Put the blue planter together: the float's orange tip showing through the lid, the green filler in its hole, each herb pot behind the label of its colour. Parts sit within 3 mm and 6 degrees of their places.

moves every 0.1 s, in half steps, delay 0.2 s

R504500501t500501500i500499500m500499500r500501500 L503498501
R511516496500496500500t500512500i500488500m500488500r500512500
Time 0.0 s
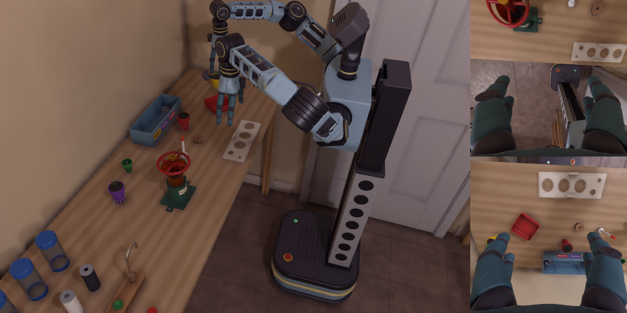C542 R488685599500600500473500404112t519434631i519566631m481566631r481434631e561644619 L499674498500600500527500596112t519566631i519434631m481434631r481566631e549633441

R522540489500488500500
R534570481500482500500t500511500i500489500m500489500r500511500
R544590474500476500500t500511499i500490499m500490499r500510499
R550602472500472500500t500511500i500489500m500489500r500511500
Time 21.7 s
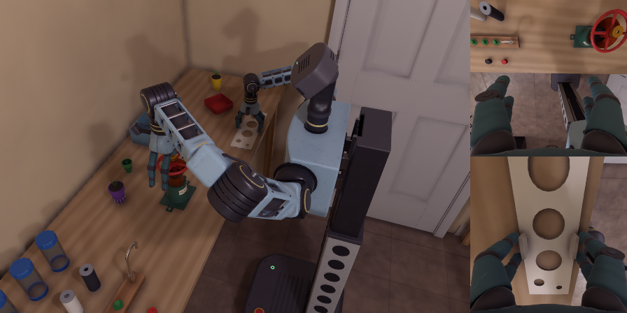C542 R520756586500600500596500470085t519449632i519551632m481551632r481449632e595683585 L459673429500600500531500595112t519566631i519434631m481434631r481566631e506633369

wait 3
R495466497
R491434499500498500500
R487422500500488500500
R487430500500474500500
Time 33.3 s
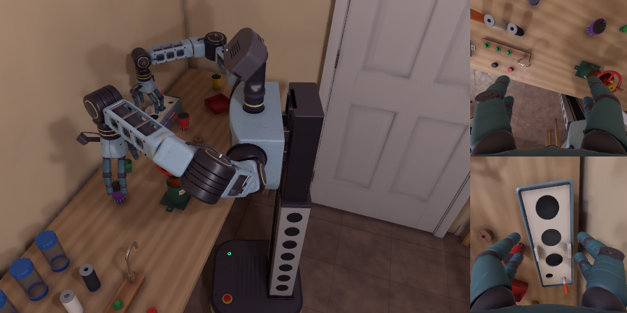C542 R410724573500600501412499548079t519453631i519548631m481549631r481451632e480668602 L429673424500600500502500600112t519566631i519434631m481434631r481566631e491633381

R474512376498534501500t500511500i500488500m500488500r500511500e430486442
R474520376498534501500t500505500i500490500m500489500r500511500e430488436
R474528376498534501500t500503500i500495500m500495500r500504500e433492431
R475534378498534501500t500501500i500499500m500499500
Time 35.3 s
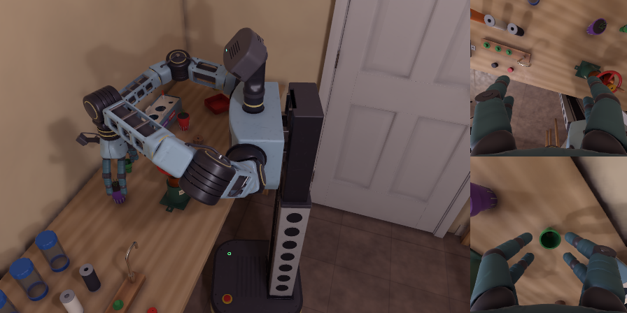C542 R396742514500600500451501587047t519468631i519532631m481532631r481468631e451671567 L429674424500600500502500600112t519566631i519434631m481434631r481566631e491633381

R501524502
R503520501i500495500m500495500r500505500
R503516501t500502500i500496499m500496499r500504499
R503516501t500506499i500491498m500491498r500509498
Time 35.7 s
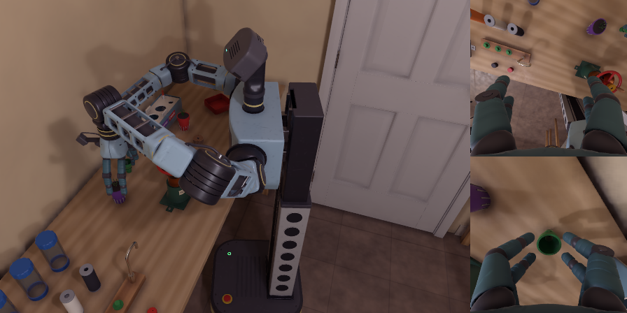C542 R396747515500600499451501587039t519473631i519528631m481528631r481472631e450674567 L429674424500600500502500600112t519566631i519434631m481434631r481566631e491633381

R503512501t500501500i500497500m500497500r500503500
R503510501i500501501m500501501r500499501
hold
hold
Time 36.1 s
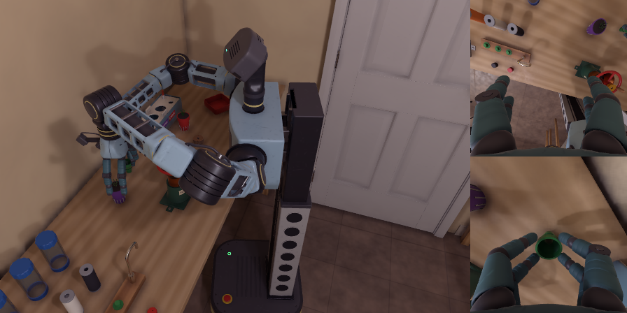C542 R396749515500600499451501587032t519475631i519523631m481523631r481477631e450675566 L429674424500600500502500600112t519566631i519434631m481434631r481566631e491633381

hold
Rt500511500i500489500m500489500r500511500
hold
Rt500501500i500497499m500497499r500503499
Rt500501498i500493497m500493497r500506497
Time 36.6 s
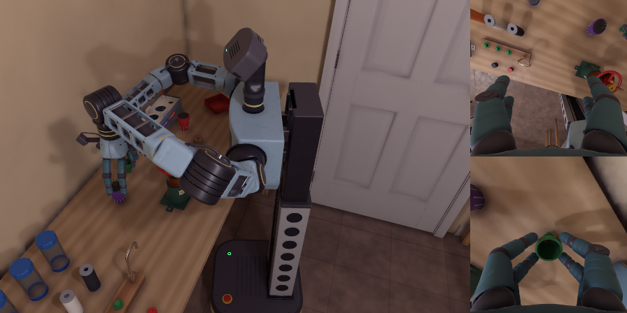C542 R396749515500600499451501587023t519481631i519520632m481520632r481480632e450675566 L429674424500600500502500600112t519566631i519434631m481434631r481566631e491633381

Rt500505497i500488495m500488495r500512495
Rt500508497m500487495r500514495
Rt500507498m500489496
hold
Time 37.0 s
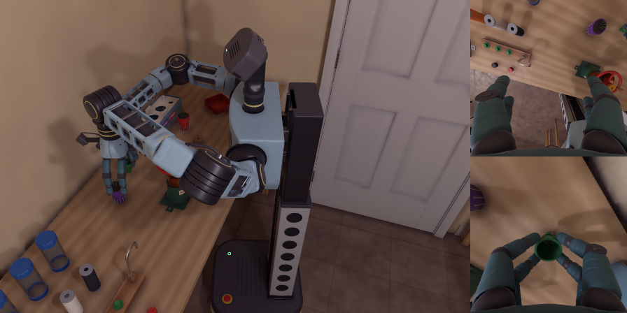C542 R396749515500600499451501587022t519481630i519518630m481519630r481480631e450675566 L429674424500600500502500600112t519566631i519434631m481434631r481566631e491633381

hold
Ri500489496
hold
hold
R503500503
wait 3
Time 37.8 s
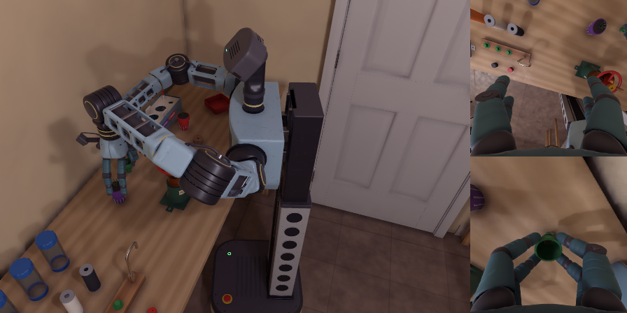C542 R396749515500600499451501587021t519481630i519518630m481518630r481481630e450675567 L429674424500600500502500600112t519566631i519434631m481434631r481566631e491633381

R507470515500506500500e508478512
R513440534501516502500
R522420564501528502500
R532416589500536500500
